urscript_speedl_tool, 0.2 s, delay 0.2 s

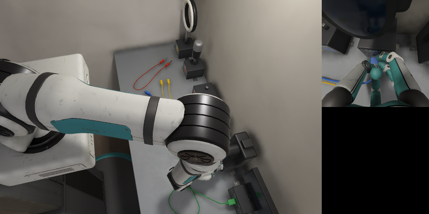R 229 889 244, 66 64 40, -29 71 -65, 17, tips 0 17 124, 16 -6 147, 8 9 146, 13 -17 91, -16 -8 148. Base. Camera 936, 0 87 50, 100 0 0

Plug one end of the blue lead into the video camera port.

speedl(in_tool([0.004, -0.008, 0.009, 0.00, 0.00, 0.00]), a=5)
rq_move(232)
set_thumb([0.000, 0.000, 0.000])
set_index([0.000, 0.000, 0.000])
set_middle([0.000, 0.000, 0.000])
set_ring([0.000, 0.000, 0.000])
set_little([0.000, 0.000, 0.000])
set_base([0.000, 0.000, 0.00])
